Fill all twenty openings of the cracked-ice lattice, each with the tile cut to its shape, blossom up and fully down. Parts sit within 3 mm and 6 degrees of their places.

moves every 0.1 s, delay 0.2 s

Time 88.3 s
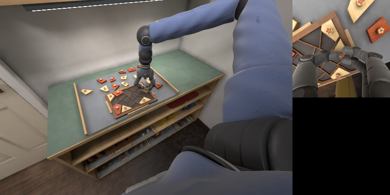C547 R501644401498600501600502500005t500484659i515511661m485511661e603520386

R500504498
R500503498
Rt500504498i500497498
Rm500496498
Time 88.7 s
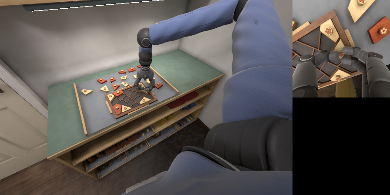C547 R501645402498600501600502500005t500483659i515511660m485511660e603521386

hold
Rm500496499
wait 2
R500497498
R500491498
R500488498e502496498
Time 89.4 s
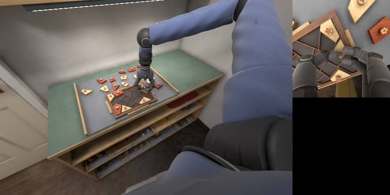C547 R501645401498600501600502500005t500484658i515511660m485511660e603521386

R500488498t500503499i500497499m500497498e501495498
R499492498e501497499
R499496499
hold
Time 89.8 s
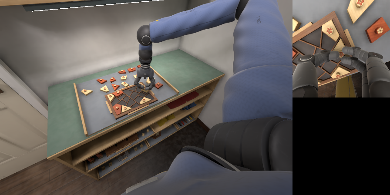C547 R501641401498600501600502500005t500484659i515511660m485510661e603519385

hold
hold
R500498498
hold
hold
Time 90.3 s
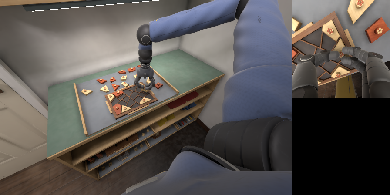C547 R501641401498600501600502500005t500484659i515511660m485510661e603519385

hold
R500503499499500502500
R501507498499499503500
R501508498499499502500
R500507499499500501500
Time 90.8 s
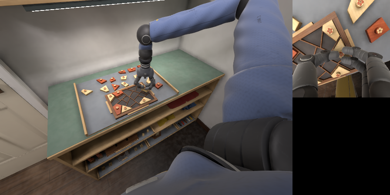C547 R501642401496600500600504500005t500484659i515511660m485510661e605521385

R499505499
R500504498t500504498
Rm500497499
R500502498i500497498m500496499
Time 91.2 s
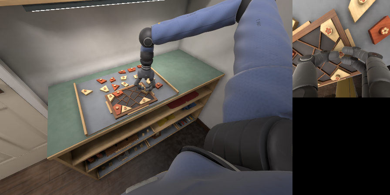C547 R501645401495600499600505501005t500483659i515511660m485510660e605522385

Rt500505498
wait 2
Rt500503498i500498499m500498499
Rt500498500i500504500m500505500
R500501498t500492500i500511500m500512500
Rt500490502i500514501m500514501
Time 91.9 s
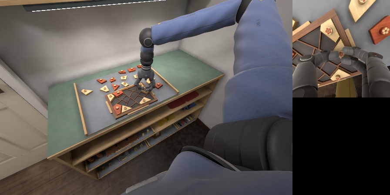C547 R501645401495600499600505501005t500483658i515511660m485510659e605523386

Rt500491500i500511500m500512500
Rt500496500m500506500
hold
R500497498
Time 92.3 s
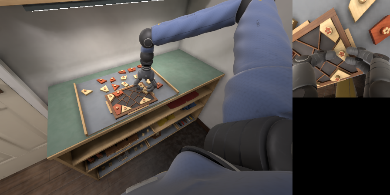C547 R501646401495600499600505501028t500473659i515524660m485524660e605523385

R500490498
R500482499
R498480499501500498500
R497483500501500496500e489486501
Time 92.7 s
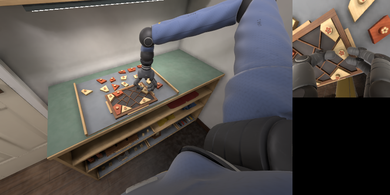C547 R501643401495600499600505501029t500473659i515525660m485525660e606522385

R496490500501500496500
R498495500500500497500
hold
hold
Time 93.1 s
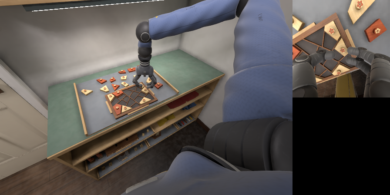C547 R500638401499600500600501501029t500473659i515525660m485525660e602517385

hold
hold
hold
hold
hold
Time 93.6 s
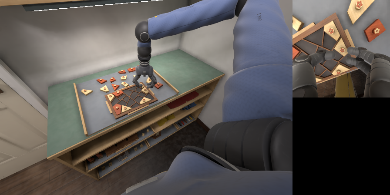C547 R500638401500600500600500501029t500473659i515525660m485525660e601517385

R501502505
R503505513500499500500
R507505527
R511502539501498500500
R513501549501497499500
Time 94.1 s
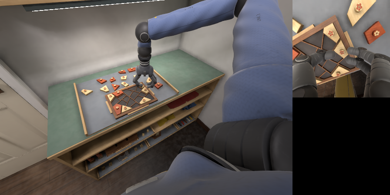C547 R501640405500600499600500502029t500473659i515525660m485525660e602518386

R513501552501497499500e495502503
R510503545501498500500e494502503
R508505533501498500500
R505504518
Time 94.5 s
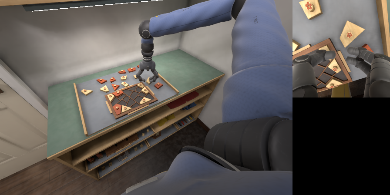C547 R506642426500600499600500505029t500473659i515525660m485525660e600519386

R502501509
R501499503
hold
hold
